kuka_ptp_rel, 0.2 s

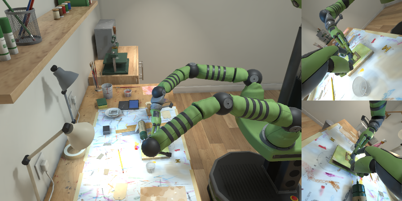R joints 14 79 67 72 -65 44 -40, 737 112 39, 19 15 -97, 10 98 17, 0, tips 35 92 109, 30 118 144, 5 30 68. L joints -7 67 -55 51 73 95 -137, 763 282 39, 14 -19 -97, 17 97 -16, 0, tips 35 -91 108, 30 -118 145, 5 -30 68. Torso joints 331. Camera 791 1174 906, -3 -86 -51, -100 5 -1

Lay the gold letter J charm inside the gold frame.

R: PTP_REL {A1 -0.51, A2 0.40, A3 -0.48, A4 -0.72, A5 -0.27, A6 -0.54, A7 0.44}
L: PTP_REL {A1 1.80, A2 1.32, A3 0.67, A4 -3.45, A5 0.10, A6 0.88, A7 1.12}
L: SET_index({index_x -0.9, index_y 1.2, index_z 0.2})
